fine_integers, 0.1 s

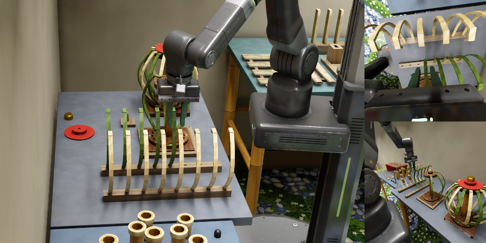R 420 319 964, 1 -6 -100, 99 16 0, 24. Base. Camera 410 1807 1742, 0 -89 -46, -100 -2 5
42032,31892,96396,20109,23535,-558,2440,0,0,0

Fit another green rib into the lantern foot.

42205,30799,94159,19885,23761,-606,2440,13,21,2
